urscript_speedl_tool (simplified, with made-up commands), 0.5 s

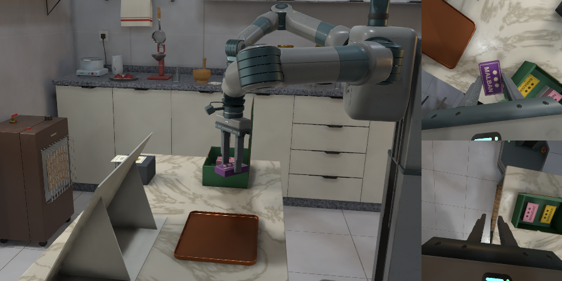R 104 393 1841, 0 100 0, -11 0 -99, 35. L 78 478 1370, 0 100 -1, -57 1 82, 55. Base. Camera 595, 1 28 96, 100 -2 0

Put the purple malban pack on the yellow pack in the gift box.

right: speedl(in_tool([0.000, -0.001, 0.000, 0.00, 0.00, 0.00]), a=5)
right: rq_move(186)
left: speedl(in_tool([-0.107, 0.212, 0.005, 0.00, 0.02, 1.08]), a=5)
left: rq_move(161)
set_base([0.000, 0.000, 0.000])
